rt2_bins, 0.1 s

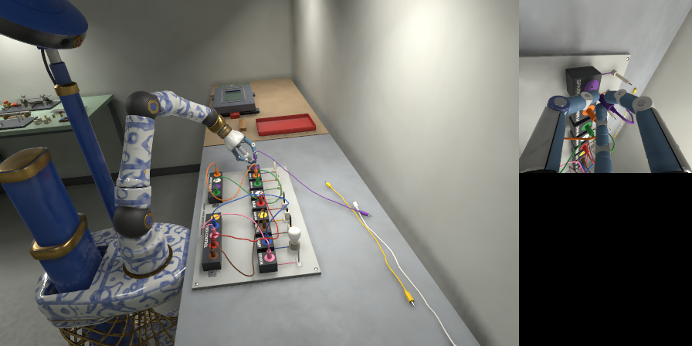R 448 377 89, 64 -16 -75, 69 -32 65, 12, tips 0 -19 146, 10 1 144, -12 -1 145. Base. Camera 413 -753 702, 4 85 -52, 99 -9 -7

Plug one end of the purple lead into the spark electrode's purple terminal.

0 128 128 126 128 128 128 255 128 128 128 128 128 128 128 128 128 128 128 128
